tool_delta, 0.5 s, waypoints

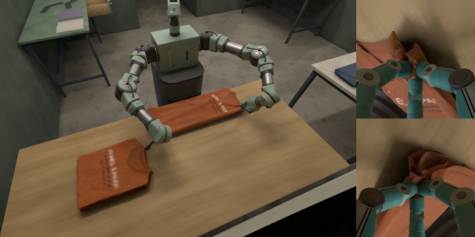R -134 836 525, -19 84 50, -30 -54 79, 3, tips 0 -6 146, 8 6 146, -9 7 147. L 407 836 730, -19 85 50, 30 53 -79, 3, tips 0 7 146, 9 -7 146, -8 -5 146. Base. Camera 893, -2 79 61, 100 2 0

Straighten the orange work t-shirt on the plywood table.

R500462502504500500534t500529479i469480470m535478468 L501538501496501500531t500473480i468520470m533520470 B500500500
